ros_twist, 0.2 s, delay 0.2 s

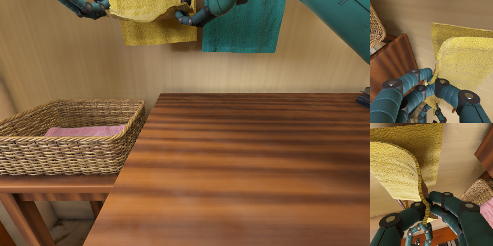R 685 4 1035, 71 66 -23, -20 -12 -97, 0, tips 0 -7 146, 12 5 147, -12 6 147. L 681 201 1046, 71 -55 -44, 45 -11 88, 0, tips 0 2 145, 12 -7 147, -12 5 142. Base. Head 0 24. Camera 190 0 956, 91 0 -41, 0 -100 0

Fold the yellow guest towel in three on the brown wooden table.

right_twist: {linear: {x: -0.004, y: 0.000, z: 0.058}, angular: {x: 0.06, y: 0.00, z: -0.02}}
right_gripper: {position: 0.000}
right_thumb: {thumb_x: 0.000, thumb_y: 0.000, thumb_z: 0.000}
right_index: {index_x: 0.000, index_y: 0.000, index_z: 0.000}
right_middle: {middle_x: 0.000, middle_y: 0.000, middle_z: 0.000}
left_twist: {linear: {x: 0.000, y: -0.001, z: 0.059}, angular: {x: -0.08, y: 0.00, z: 0.00}}
left_gripper: {position: 0.000}
left_thumb: {thumb_x: 0.000, thumb_y: 0.000, thumb_z: 0.000}
left_index: {index_x: 0.000, index_y: 0.000, index_z: 0.000}
left_middle: {middle_x: 0.000, middle_y: 0.000, middle_z: 0.000}
cmd_vel: {linear: {x: 0.000, y: 0.000}, angular: {z: 0.00}}
head: {pan: 0.00, tilt: 0.00}
